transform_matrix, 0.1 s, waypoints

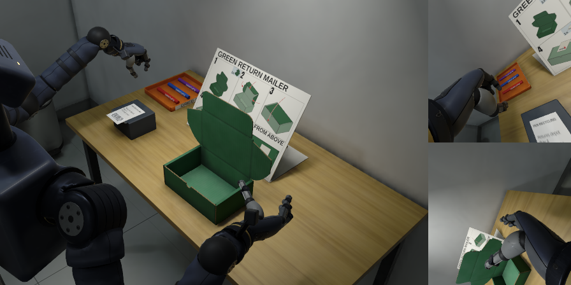R 377 -438 258, 85 52 4, 49 -77 -42, 96, tips 15 -12 123, 21 106 124, 4 106 125, -13 107 122, -28 104 102. L 739 251 192, 22 4 -98, -95 22 -20, 18, tips 15 -24 124, 15 -69 125, 6 -44 74, -10 -40 66, -22 -39 60. Base. Camera -290 -737 963, 66 43 -61, 55 -83 1
right matrix: 0.191 0.488 0.852 0.377 -0.373 -0.766 0.523 -0.438 0.908 -0.418 0.036 0.258; gripper: 0.096; thumb: 0.015 -0.012 0.123; index: 0.021 0.106 0.124; middle: 0.004 0.106 0.125; ring: -0.013 0.107 0.122; little: -0.028 0.104 0.102
left matrix: -0.208 -0.954 0.217 0.739 -0.975 0.221 0.035 0.251 -0.082 -0.205 -0.975 0.192; gripper: 0.018; thumb: 0.015 -0.024 0.124; index: 0.015 -0.069 0.125; middle: 0.006 -0.044 0.074; ring: -0.010 -0.040 0.066; little: -0.022 -0.039 0.060
base: 0.000 0.000 0.000

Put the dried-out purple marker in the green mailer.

right matrix: 0.191 0.488 0.852 0.375 -0.373 -0.767 0.523 -0.440 0.908 -0.417 0.035 0.258
left matrix: -0.214 -0.952 0.218 0.735 -0.973 0.226 0.033 0.253 -0.081 -0.205 -0.975 0.192; thumb: 0.015 -0.023 0.125; index: 0.015 -0.070 0.126; ring: -0.010 -0.041 0.066; little: -0.022 -0.040 0.060
base: 0.002 0.000 -0.008
